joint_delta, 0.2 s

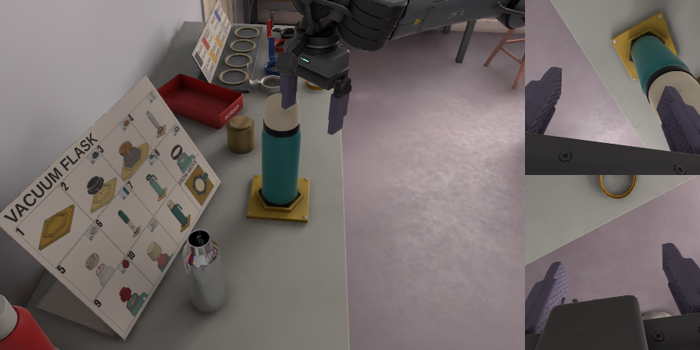R joints -23 1 1 118 16 -95 17, 296 -276 253, 1 0 -100, -55 -84 -1, 94. L joints 20 -8 19 82 -56 -106 -105, 514 241 304, 0 0 -100, 57 -82 0, 94. Torso joints 742. Base. Camera 700 839 738, -12 -72 -68, -99 17 0

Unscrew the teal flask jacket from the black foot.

R500503497499500499503500 L528495485451425504379500
